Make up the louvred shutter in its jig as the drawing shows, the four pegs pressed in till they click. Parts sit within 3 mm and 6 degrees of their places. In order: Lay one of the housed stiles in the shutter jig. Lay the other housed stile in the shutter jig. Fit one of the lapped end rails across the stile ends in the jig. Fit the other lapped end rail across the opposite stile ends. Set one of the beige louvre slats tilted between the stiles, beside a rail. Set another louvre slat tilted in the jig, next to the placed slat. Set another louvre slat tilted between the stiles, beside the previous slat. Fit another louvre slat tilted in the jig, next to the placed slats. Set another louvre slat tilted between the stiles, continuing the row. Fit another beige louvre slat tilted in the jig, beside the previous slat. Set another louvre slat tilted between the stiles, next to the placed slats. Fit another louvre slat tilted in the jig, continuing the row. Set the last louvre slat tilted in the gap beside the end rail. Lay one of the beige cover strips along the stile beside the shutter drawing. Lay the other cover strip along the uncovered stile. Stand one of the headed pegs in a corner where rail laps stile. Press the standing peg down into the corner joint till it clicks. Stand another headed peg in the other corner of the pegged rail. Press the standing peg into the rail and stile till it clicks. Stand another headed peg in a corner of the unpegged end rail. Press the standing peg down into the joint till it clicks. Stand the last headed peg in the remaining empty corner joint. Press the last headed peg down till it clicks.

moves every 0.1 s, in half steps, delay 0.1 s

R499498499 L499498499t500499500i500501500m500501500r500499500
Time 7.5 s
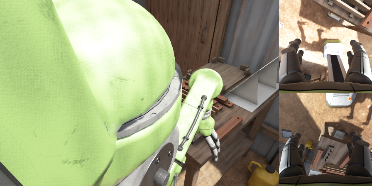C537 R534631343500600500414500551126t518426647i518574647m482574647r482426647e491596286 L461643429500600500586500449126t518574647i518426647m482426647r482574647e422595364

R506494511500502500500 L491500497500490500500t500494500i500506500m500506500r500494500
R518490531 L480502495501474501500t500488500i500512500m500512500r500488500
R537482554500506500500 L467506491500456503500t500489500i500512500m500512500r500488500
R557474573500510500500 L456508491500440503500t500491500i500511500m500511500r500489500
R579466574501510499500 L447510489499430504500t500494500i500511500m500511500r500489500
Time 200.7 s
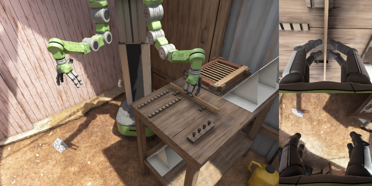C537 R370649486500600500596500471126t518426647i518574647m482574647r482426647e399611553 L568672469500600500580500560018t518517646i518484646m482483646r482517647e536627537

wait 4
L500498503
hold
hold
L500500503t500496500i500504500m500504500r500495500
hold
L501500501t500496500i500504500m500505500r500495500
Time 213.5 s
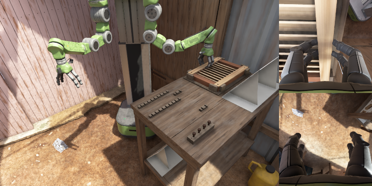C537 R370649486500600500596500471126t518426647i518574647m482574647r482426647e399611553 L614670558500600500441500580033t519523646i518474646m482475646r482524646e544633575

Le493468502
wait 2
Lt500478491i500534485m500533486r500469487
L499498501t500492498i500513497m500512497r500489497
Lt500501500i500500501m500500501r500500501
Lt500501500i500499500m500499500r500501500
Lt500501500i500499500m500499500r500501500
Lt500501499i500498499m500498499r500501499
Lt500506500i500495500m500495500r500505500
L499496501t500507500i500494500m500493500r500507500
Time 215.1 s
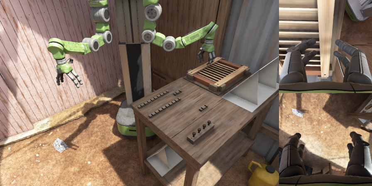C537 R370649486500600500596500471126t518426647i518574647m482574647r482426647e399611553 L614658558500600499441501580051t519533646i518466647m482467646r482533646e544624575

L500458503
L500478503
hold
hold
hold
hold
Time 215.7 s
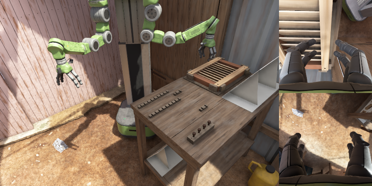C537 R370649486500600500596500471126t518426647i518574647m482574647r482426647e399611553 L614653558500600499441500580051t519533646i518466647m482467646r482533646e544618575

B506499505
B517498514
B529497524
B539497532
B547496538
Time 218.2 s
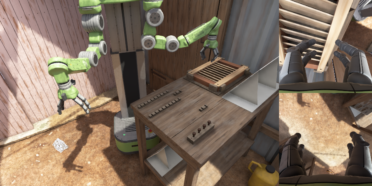C537 R400650419500600500600500497126t518426647i518574647m482574647r482426647e410612491 L616654552500600499422500562051t519533646i518466647m482467646r482533646e545619550

R499526501e500526500 L499524501e500526500
R497514503e500516500 L499514504e500516500
hold
hold
L499498501
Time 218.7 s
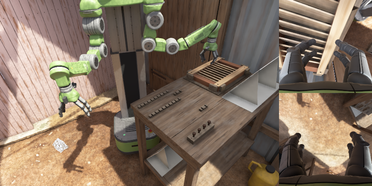C537 R400654419500600500600500497126t518426647i518574647m482574647r482426647e410616491 L616658552500600499422500562051t519533646i518466647m482467646r482533646e545623550

hold
L499500499t500499500i500501500m500501500r500499500
L494500483501504499500t500496500i500505500m500505500r500496500
Re500502500 L488498461503508497500e483498486
L480496431504512496500t500496500i500505500m500505500r500496500e475500477
L472496405505518494500t500496500i500505500m500505500r500496500e472508471
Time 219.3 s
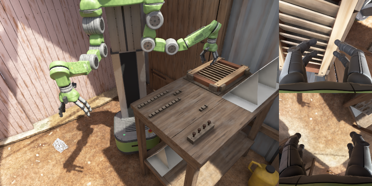C537 R400653419500600500600500497126t518426647i518574647m482574647r482426647e410616491 L615657546501600501424500565044t519530646i518470647m482471647r482530646e542623547

L467498389507522493500t500496500i500505500m500504500r500496500e471512470
L465498382507522493500t500499500i500503499r500498500
L465496382505522491500t500492498i500512496m500512497r500488497
L467496381505522491500t500498500i500501500m500501500r500498500
L467496381505524491500t500495499i500508498m500508498r500493498e493500463
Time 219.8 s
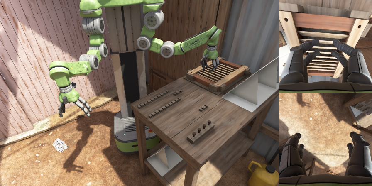C537 R400654419500600500600500497126t518426647i518574647m482574647r482426647e410616491 L607657515510599507438500579027t519523645i518480645m482480645r482521645e536626538

L465496379505524491500t500502501i500495502m500495501r500504502e496496461
L464498381504522490500t500502501m500496501e497496456
L465498382503522491500e500494453
L467496381501524490500e503494448
L467496381501524490500e503494442
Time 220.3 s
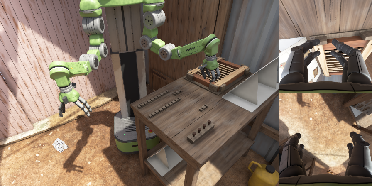C537 R400654419500600500600500497126t518426647i518574647m482574647r482426647e410616491 L598656483520597510456499590032t519524647i518476647m482476646r482524647e536624526

L467496381502524489500
L467496381502524489500
L467496381500524489500
L465496382500524489500
L465494382500524489500
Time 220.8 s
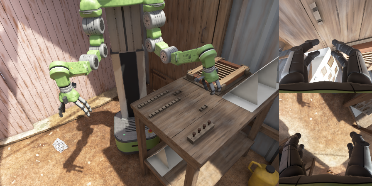C537 R400654419500600500600500497126t518426647i518574647m482574647r482426647e410616491 L590656450532595508477499597033t519524647i518476647m482476646r482524647e535622507

L467494381500524489500
L467496381497524489500
L468496382497524489500
L471508393497522489500e485468434
L476524409498518490500
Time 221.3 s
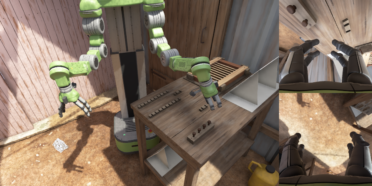C537 R400654419500600500600500497126t518426647i518574647m482574647r482426647e410616491 L581655418542591502498499600033t519524647i518476647m482476646r482524647e532614487

L484536444497512494500
L495538476
L501528499496504499500
L504512504497502500500
hold
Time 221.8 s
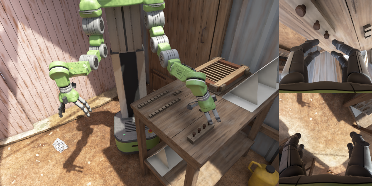C537 R400654419500600500600500497126t518426647i518574647m482574647r482426647e410616491 L578664407546589498505499600033t519524647i518476647m482476646r482524647e531615483

hold
hold
hold
L500508506t500499500i500501500m500501500r500498500
L499518507t500495500i500505500m500505500r500495500
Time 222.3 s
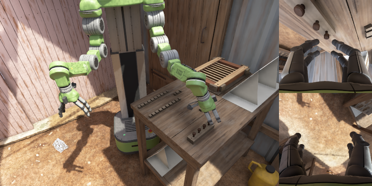C537 R399654419500600500600500497126t518426647i518574647m482574647r482426647e410616491 L579664407545589498505500600033t519524647i518476647m482476646r482524647e531615483

L499522507r500495500
L499518504t500495500i500505500m500505500r500495500
L499512501t500495500i500505500m500505500r500495500
Lt500495500i500505500m500505500r500495500
Lt500495500i500505500m500505500r500494500
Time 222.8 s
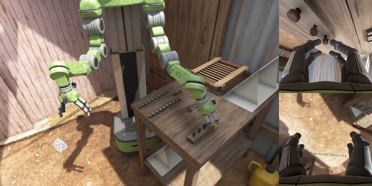C537 R400654419500600500600500497126t518426647i518574647m482574647r482426647e410616491 L578669407545589498505500600019t519517647i518482647m482482646r482517647e531617484

Lt500495500i500505500m500505500r500494500
Lt500497500i500501500m500505500r500494500
Lt500500499m500505500r500494500
Lt500501499m500505500r500494499
Lm500505500r500494500
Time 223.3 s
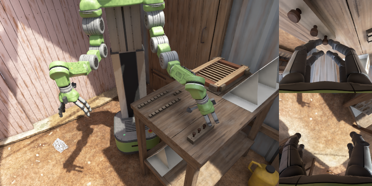C537 R399654419500600500600500497126t518426647i518574647m482574647r482426647e410616491 L578669407545589498505500600014t519514647i518484647m482490647r482509647e531617484

Lm500505500
Lt500496499i500507498m500505498r500495498
Lt500488495i500519492m500517491r500483490
Lt500480491i500529485m500527483r500473482
Lt500478489i500531483m500529481r500471481
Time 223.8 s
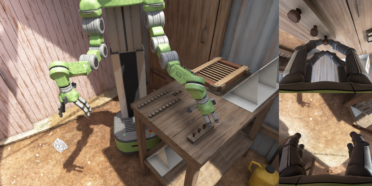C537 R399654419500600500600500497126t518426647i518574647m482574647r482426647e410616491 L578669407545589498505500600011t519514646i518487646m482494646r482504646e531617484

Lt500478489m500529481r500471481
hold
hold
L500494503
L500488503500502500500
L500482503
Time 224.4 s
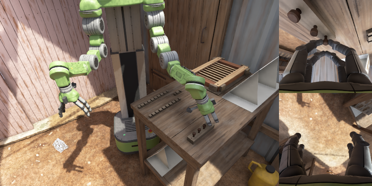C537 R399654419500600500600500497126t518426647i518574647m482574647r482426647e410616491 L578668407545589498505500600010t519513646i518487646m482494646r482504646e531617484

L500476503
L500468503
L499460504
L502452507
L508448518
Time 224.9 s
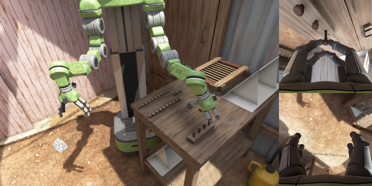C537 R400654419500600500600500497126t518426647i518574647m482574647r482426647e410616491 L578660408545589497506500600010t519513646i518487646m482494646r482504646e531614484

L527452547
L546464579
L558480602
L563492609501498499500
L567496610
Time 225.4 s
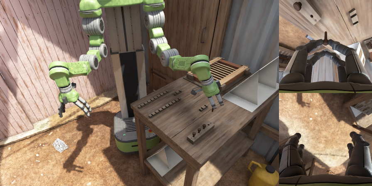C537 R400654419500600500600500497126t518426647i518574647m482574647r482426647e410616491 L588651425545589496506501600010t519513646i518487646m482494646r482504646e534620498

L568498608
Re500502497 L570498607e516514562
L571498605
L574496605
L572498604
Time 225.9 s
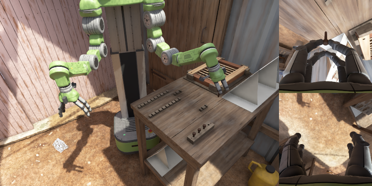C537 R400654419500600500600500497126t518426647i518574647m482574647r482426647e410616491 L606650453546589497506501600010t519513646i518487646m482494646r482504646e539626515

L574496603
L577496600
L578494598
L578494598
L579494597
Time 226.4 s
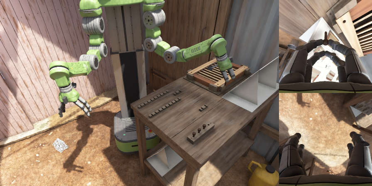C537 R400654419500600500600500497126t518426647i518574647m482574647r482426647e410616491 L627650480546589497506500600010t519513646i518487646m482494646r482504646e545627526

L581496595501500499500
L582496594
L585494594
L585494591
L586494589
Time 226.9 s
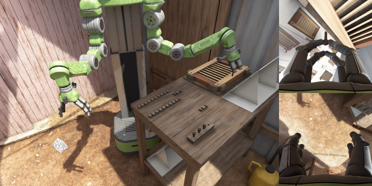C537 R400654419500600500600500497126t518426647i518574647m482574647r482426647e410616491 L649649505545589498506500600010t519513646i518487646m482494646r482504646e557625533

L587494588501498496500
L589494587
L589494584
L589494584
L584500577
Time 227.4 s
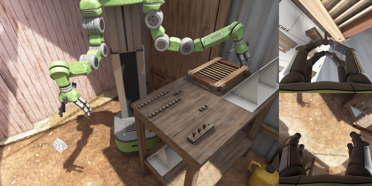C537 R400654419500600500600500497126t518426647i518574647m482574647r482426647e410616491 L673648528546589499505499600010t519513646i518487646m482494646r482504646e574616541

L573508566
L544520541
L517530516
L501522501
R497500500
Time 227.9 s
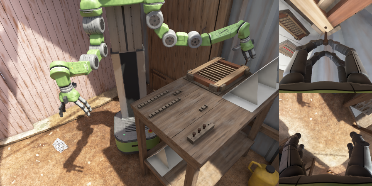C537 R400654419500600500600500497126t518426647i518574647m482574647r482426647e410616491 L687654540546589498505499600010t519513646i518487646m482494646r482504646e582612546

hold
hold
hold
hold
hold
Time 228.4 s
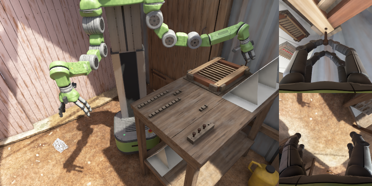C537 R400654419500600500600500497126t518426647i518574647m482574647r482426647e410616491 L687654540547588499505499600010t519513646i518487646m482494646r482504646e582613545

L496498499
hold
hold
hold
L497498503t500478488i500529484
L496504504
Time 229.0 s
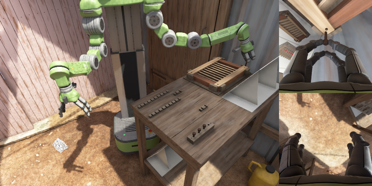C537 R400654419500600500600500497126t518426647i518574647m482574647r482426647e410616491 L686654540547588499505499600010t519513646i518487646m482494646r482504646e581613545

L496508504497502500500
L496508504
L497508503
L500508503
L501508501
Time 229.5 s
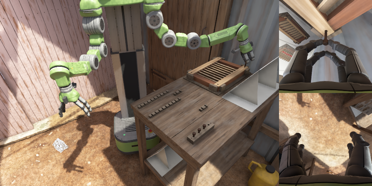C537 R400654419500600500600500497126t518426647i518574647m482574647r482426647e410616491 L686656540547588497506500600009t519512646i518487646m482494646r482504646e581614546

L499508501
L497510500
L496510502
L497508503
L497508503
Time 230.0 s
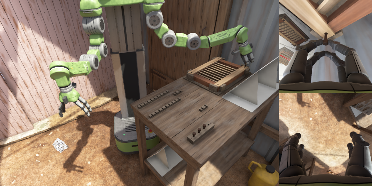C537 R400654419500600500600500497126t518426647i518574647m482574647r482426647e410616491 L686659540547588497506500600009t519512646i518487646m482494646r482504646e581615546

L497510500
hold
hold
L499506501
hold
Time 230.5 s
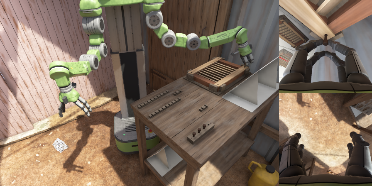C537 R400654419500600500600500497126t518426647i518574647m482574647r482426647e410616491 L686660540547588497506500600009t518512645i518487646m482494646r482504646e581616546

Lt500482491i500526487m500525485r500475485
L497502503t500492497i500512496m500511495r500489495
L496500502t500501500i500500501m500500501r500501500
Lt500501500i500499500m500499500
Lt500501499i500499499m500499499r500501499
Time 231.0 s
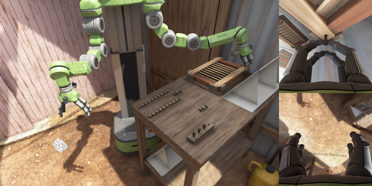C537 R400654419500600500600500497126t518426647i518574647m482574647r482426647e410616491 L686661540547588497506500600013t518514646i518486647m482493647r482506646e580616546

L499498501t500502499i500498499m500498499r500501499
Lt500504500i500496500m500496500r500504500
Lt500509501i500492500m500489501r500513501
Lt500506501i500495500m500489501r500513501
L499478501t500502500i500498500
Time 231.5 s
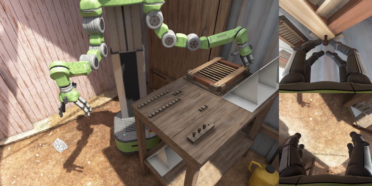C537 R400654419500600500600500497126t518426647i518574647m482574647r482426647e410616491 L686661540547588497506500600025t518521646i518480646m482486646r482513646e580616546

L497456500t500499500r500505500
L498460484m500498500
L496484466
L496508469
L497522486
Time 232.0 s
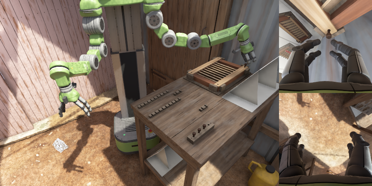C537 R400654419500600500600500497126t518426647i518574647m482574647r482426647e410616491 L686655535547588497506500600026t518521646i518479646m482479647r482521646e581614543

L499530499
L497534503t500501501
L496540502
L496548502t501502502
L499540499
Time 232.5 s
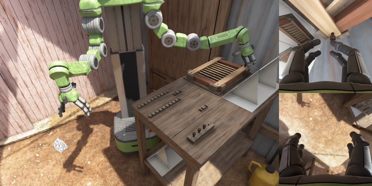C537 R399654419500600500600500497126t518426647i518574647m482574647r482426647e410616491 L686660535548588498506499600025t517519645i518479646m482479647r482521646e581616543

Lt502503502
hold
hold
L497498500t501507502i500496500m500496500r500504500
L493472499
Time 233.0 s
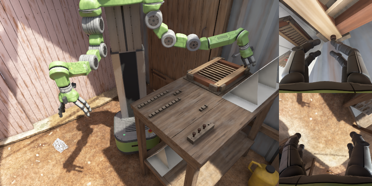C537 R399654419500600500600500497126t518426647i518574647m482574647r482426647e410616491 L686662535547588498506499600026t518521646i518479646m482479647r482521646e581616543

L484436491t501506501i500497500
L465414476t500500499
L433440451t499498499
L410476432
L401500421
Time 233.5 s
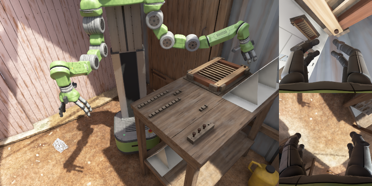C537 R400654419500600500600500497126t518426647i518574647m482574647r482426647e410616491 L676649527547588497506500600034t519526647i518476646m482475647r482525647e572619539

L403506417
L404506415500500503500
L404504415
L405504414
L405504414
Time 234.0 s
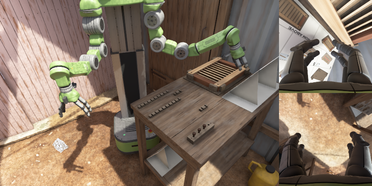C537 R400654419500600500600500497126t518426647i518574647m482574647r482426647e410616491 L651650504547588497506500600034t518525647i518476646m482475647r482525647e555628531

L407504412500500503500
L408504411
L411506408
L412504406
L412504406
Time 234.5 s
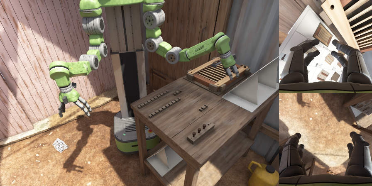C537 R400654419500600500600500497126t518426647i518574647m482574647r482426647e410616491 L628651480547588498506500600034t518525647i518476646m482475647r482525647e544630524

L414504408
L418504406
L418504403
L421504403
L421504403
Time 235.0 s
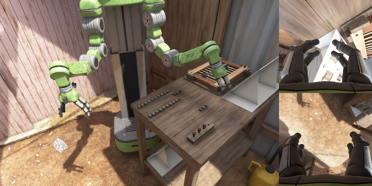C537 R400654419500600500600500497126t518426647i518574647m482574647r482426647e410616491 L605652454546589498506499600034t518525647i518476646m482475647r482525647e537629512

L425502402499500501500
L425502399
L426504400
L428504399
L429502397
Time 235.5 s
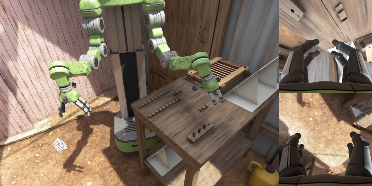C537 R400654419500600500600500497126t518426647i518574647m482574647r482426647e410616491 L586654426546589499505499600034t518525647i518476646m482475647r482525647e532622494

L431504399
L441518411
L453532428497502503500
L472540457
L491540486
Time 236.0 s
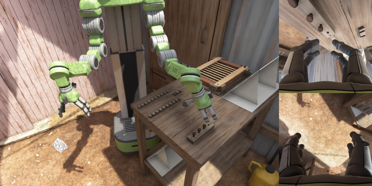C537 R399654418500600500600500497126t518426647i518574647m482574647r482426647e410616491 L570659402546589499505499600034t518525647i518476646m482475647r482525647e527611479

L501526501
hold
hold
hold
hold
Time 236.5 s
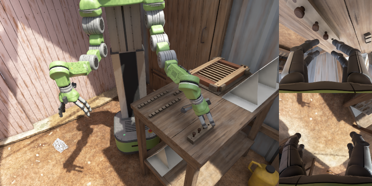C537 R400654419500600500600500497126t518426647i518574647m482574647r482426647e410616491 L570664401545589498505500600034t518525647i518476646m482475647r482525647e527613479

hold
hold
L503498506
hold
hold
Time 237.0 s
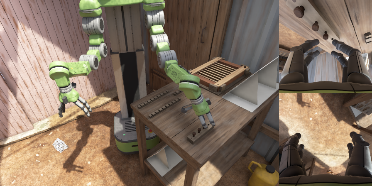C537 R400654419500600500600500497126t518426647i518574647m482574647r482426647e410616491 L570664402545589498506500600034t518525647i518476646m482475647r482525647e528613479

hold
L503510503t500494500i500505500m500506500r500495500
L504520504
L504524504t500494500r500495500
L500518503t500494500i500505500m500506500r500495500
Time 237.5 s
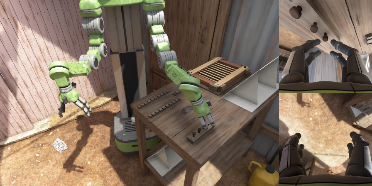C537 R400654419500600500600500497126t518426647i518574647m482574647r482426647e410616491 L571667402545589498505500600024t518519647i518480646m482480647r482520647e528614479

L500510503t500494500i500505500m500506500r500495500
L500504503t500494500i500505500m500506500r500495500
Lt500494500i500505500m500506500r500495500
Lt500499500i500501500m500506500r500495500
Lt500500499m500506500r500495500
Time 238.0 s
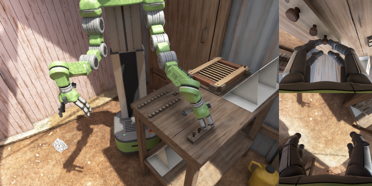C537 R399654419500600500600500497126t518426647i518574647m482574647r482426647e410616491 L571669402545589498506500600013t518512648i518484647m482489647r482513647e528615479

Li500500499m500506499r500495500
Lm500505499r500495500
Lm500504500r500495500
Lm500501500r500497500
Lt500492497i500512496m500511495r500489495
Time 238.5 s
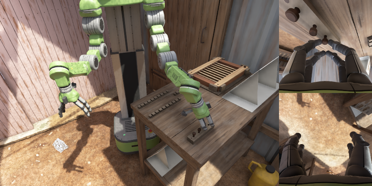C537 R400654418500600500600500497126t518426647i518574647m482574647r482426647e410616491 L571669402545589498506500600014t518513647i518483646m482494647r482508647e528615479

Lt500487494i500519492m500518490r500482490
Lt500490495i500515494m500514492r500486492
Lt500490496m500514493r500486493
Lt500490496i500515495m500515493
Lt500489496i500515494m500515492r500485492
